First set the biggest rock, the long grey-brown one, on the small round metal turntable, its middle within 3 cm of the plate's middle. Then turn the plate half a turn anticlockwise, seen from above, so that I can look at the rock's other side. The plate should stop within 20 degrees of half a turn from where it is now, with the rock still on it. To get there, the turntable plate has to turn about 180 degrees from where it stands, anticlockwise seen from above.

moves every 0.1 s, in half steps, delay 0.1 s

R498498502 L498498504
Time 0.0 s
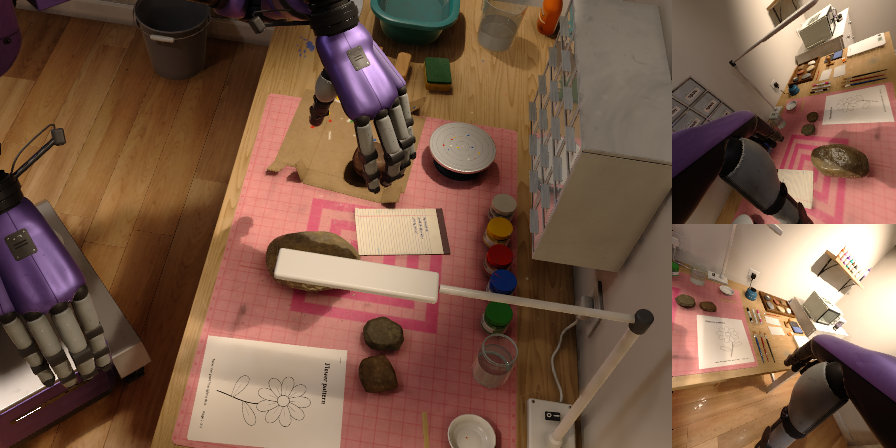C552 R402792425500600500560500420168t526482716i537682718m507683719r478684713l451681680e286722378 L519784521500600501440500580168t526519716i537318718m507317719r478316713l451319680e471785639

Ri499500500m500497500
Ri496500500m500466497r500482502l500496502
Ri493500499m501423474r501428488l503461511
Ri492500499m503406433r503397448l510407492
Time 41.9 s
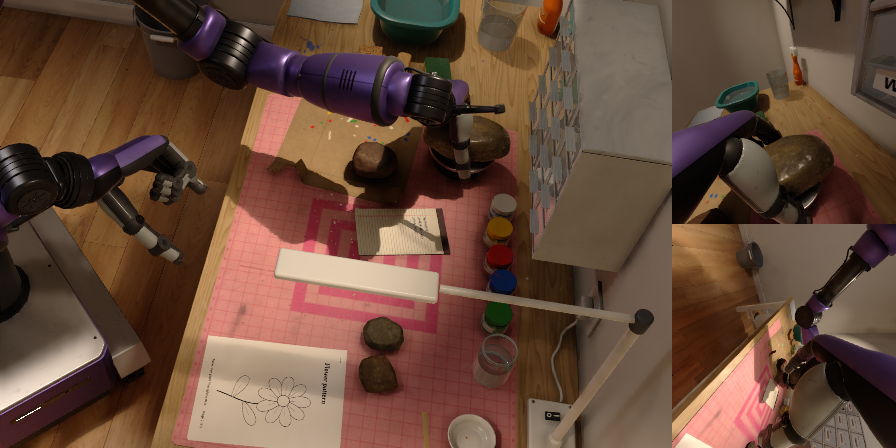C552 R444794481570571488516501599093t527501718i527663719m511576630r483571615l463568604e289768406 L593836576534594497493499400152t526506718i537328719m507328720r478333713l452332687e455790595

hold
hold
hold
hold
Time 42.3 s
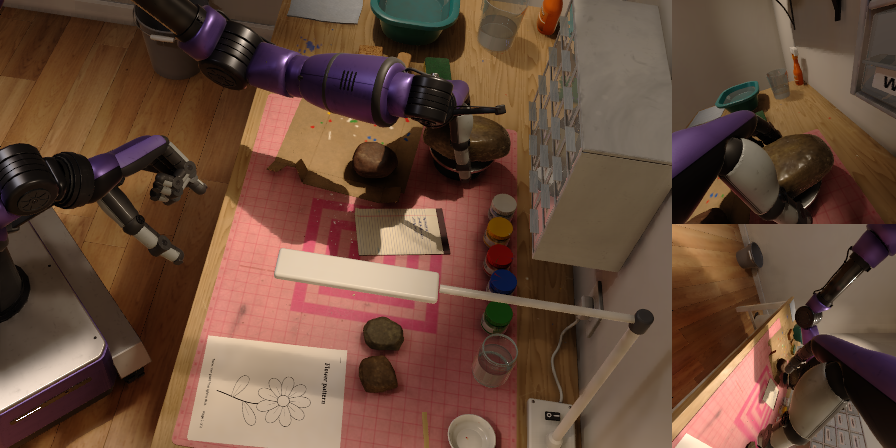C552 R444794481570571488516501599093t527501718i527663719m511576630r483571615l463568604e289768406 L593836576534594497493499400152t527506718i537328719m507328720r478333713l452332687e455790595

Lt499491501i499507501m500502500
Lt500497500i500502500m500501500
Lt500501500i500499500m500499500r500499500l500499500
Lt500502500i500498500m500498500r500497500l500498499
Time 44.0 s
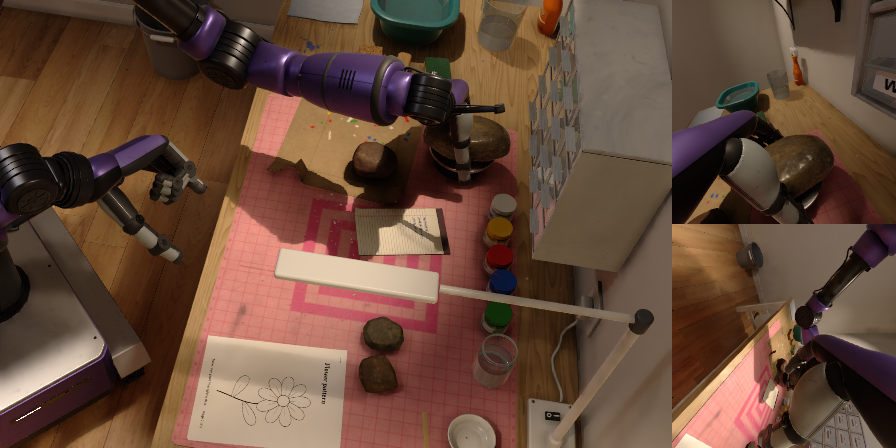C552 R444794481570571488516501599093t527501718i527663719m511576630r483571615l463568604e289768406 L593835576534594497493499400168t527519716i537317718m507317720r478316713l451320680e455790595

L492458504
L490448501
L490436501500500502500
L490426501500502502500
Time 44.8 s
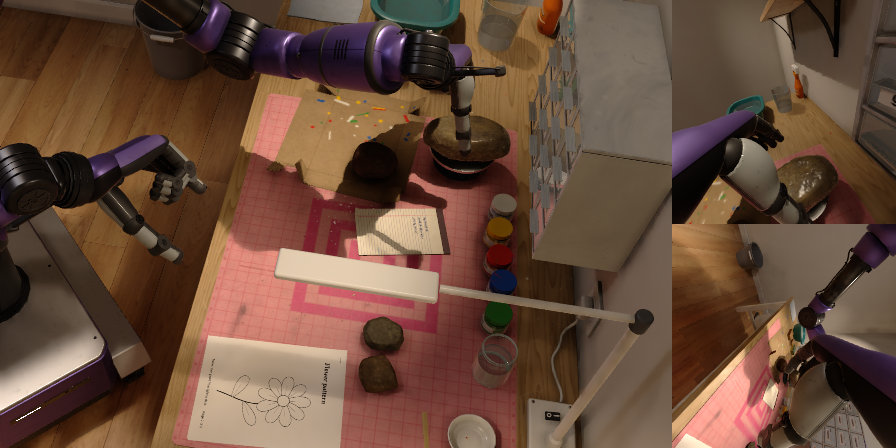C552 R444794481570571488516501599093t527501718i527663719m511576630r483571615l463568604e290768406 L589809577534594496487500401168t527519716i537317718m507317720r478316713l451319680e458787599

L489462521502536506500
L487464527502536506500
L484468531502536506500
L484472535502534506500
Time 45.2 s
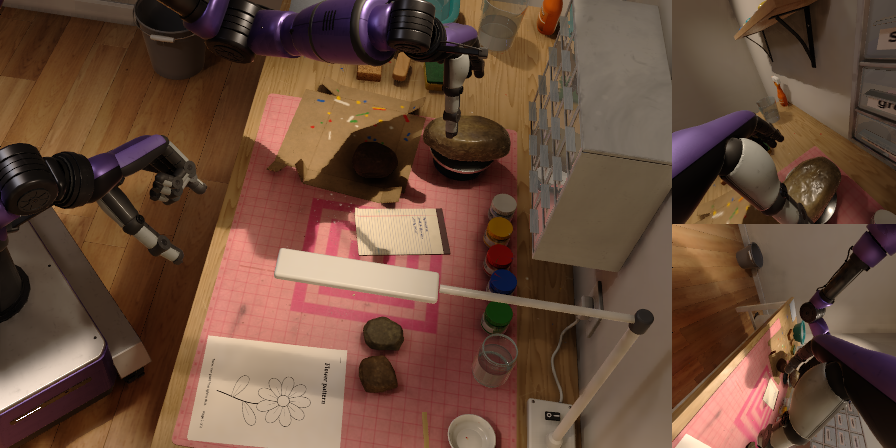C552 R444794481570571488516501599093t527501718i527663719m511576630r483571615l463568604e289768406 L586801581528595490462502408168t527519716i537317718m507317720r478316713l451319680e457787612

L484478539502534506500
L484482541504534506500
L482486543504534506500e493488554
L484484541504532504500e493486552
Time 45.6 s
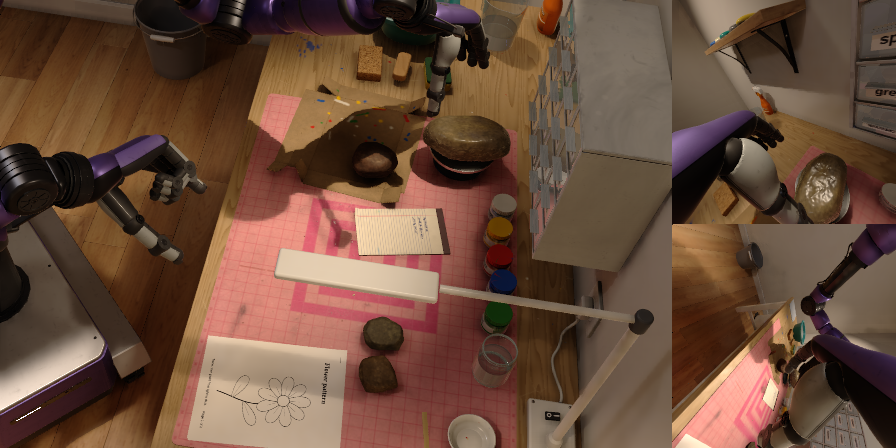C552 R444794481570571488516501599093t527501718i527663719m511576630r483571615l463568604e289768406 L583797588521597485438502422168t527519716i537317718m507317720r478316713l451319680e453787627

L484486539502530504500
L484488537502528504500
L486488531504524504500
L489490527504520504500
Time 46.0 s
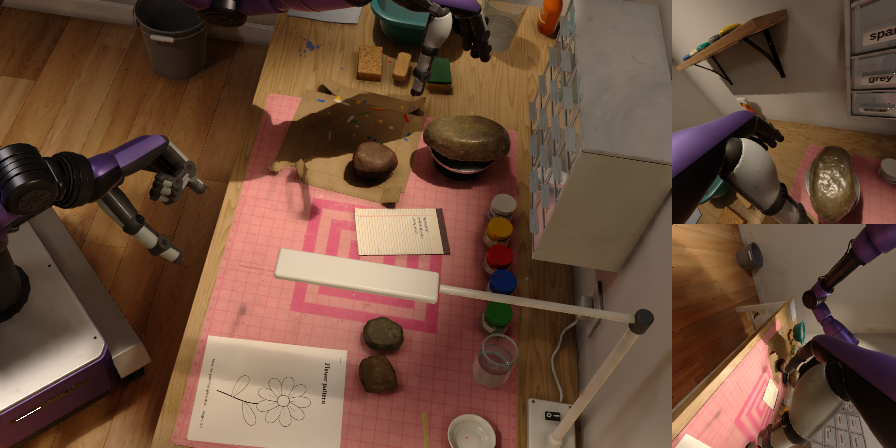C552 R444794481570571488516501599093t527501718i527663719m511576630r483571615l463568604e289768406 L579795596514598483420500439168t527519716i537317718m507317720r478316713l451319680e448786640

L489490521502516502500
L491492518502512502500
hold
L498498504
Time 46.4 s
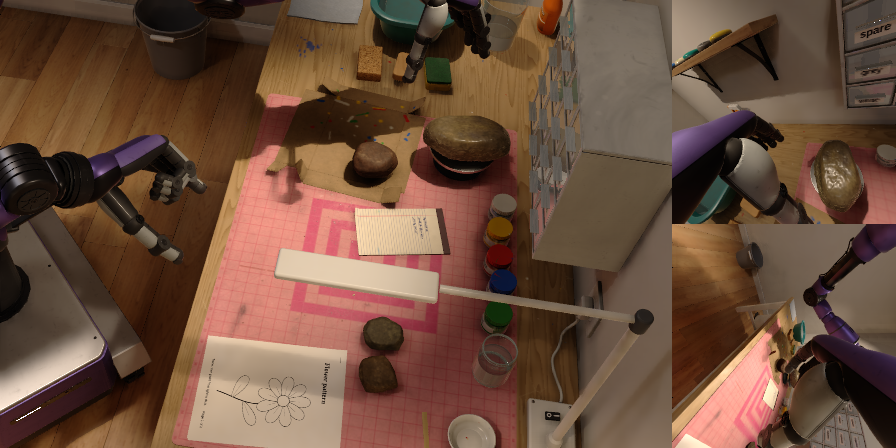C552 R444793481570571488516501599093t527501718i527663719m511576630r483571615l463568604e289768406 L577793600510598483414500450168t527519716i537317718m507317720r478316713l451319680e446785645

hold
hold
hold
hold
hold
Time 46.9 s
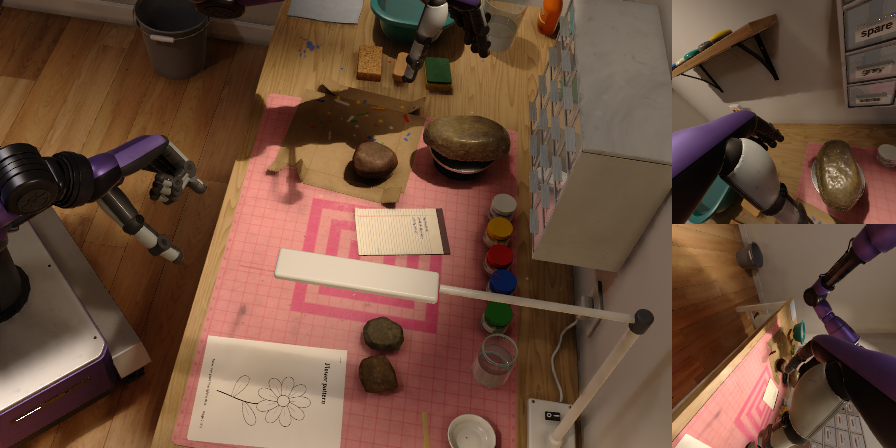C552 R444794481570571488516501599093t527501718i527663719m511576630r483571615l463568604e289768406 L577793600510598483414500449168t527519716i537317718m507317720r478316713l451319680e446784646

L500500502
hold
hold
hold
hold
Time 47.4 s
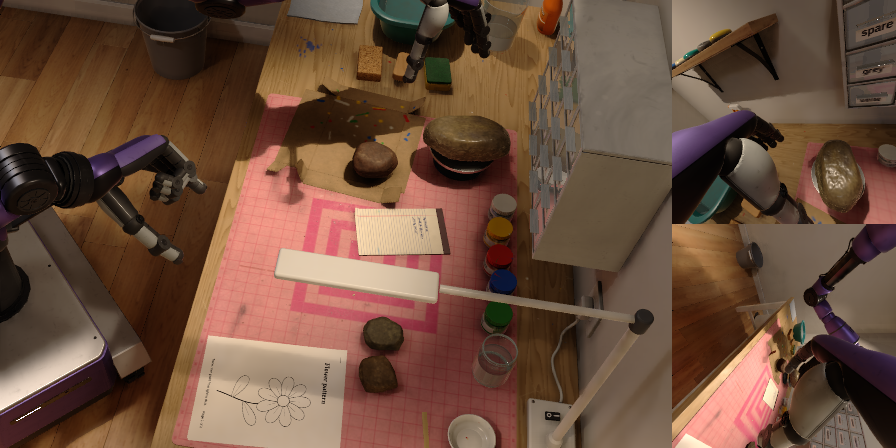C552 R444794481570571488516501599093t527501718i527663719m511576630r483571615l463568604e289768406 L578793600510598483414500449168t527519716i537317718m507317720r478316713l451319680e446784646

hold
hold
hold
hold
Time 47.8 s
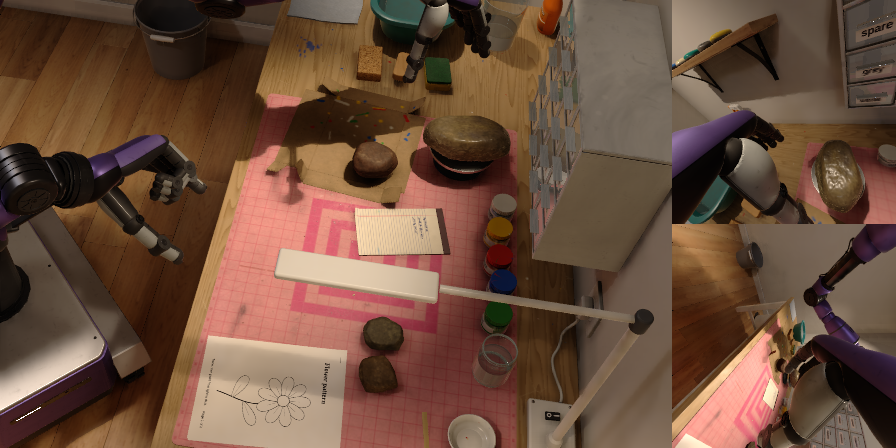C552 R444794481570571488516501599093t527501718i527663719m511576630r483571615l463568604e289768406 L578793600510598483414500449168t527519716i537317718m507317720r478316713l451319680e446784646

hold
hold
hold
hold
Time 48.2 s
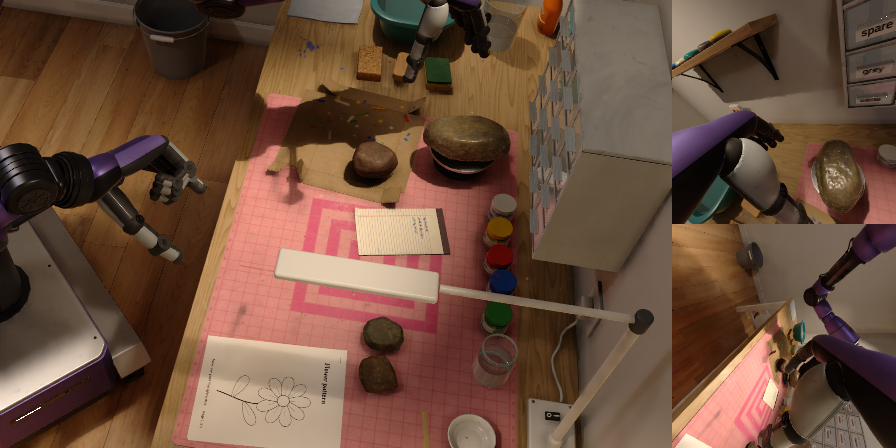C552 R444794481570571488516501599093t527501718i527663719m511576630r483571615l463568604e289768406 L578793600510598483414500449168t527519716i537317718m507317720r478316713l451319680e446784646

done
